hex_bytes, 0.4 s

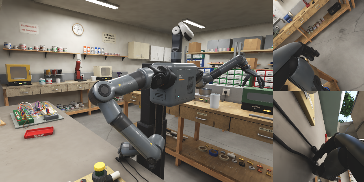R -58 486 769, -29 71 65, -96 -24 -17, 2, tips 15 34 124, 25 60 127, 6 44 75, -13 40 67. L 895 147 1197, 0 100 0, -68 0 73, 96, tips 17 13 122, 29 -106 123, 6 -107 125, -18 -107 121. Base. Camera 503, 0 17 99, 100 -2 0

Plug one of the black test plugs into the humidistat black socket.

795827787800800800FFF81C8A47C07FE7617AB8008017C88018067BD800800800800800800000800800800800800800800800800800800800800800800
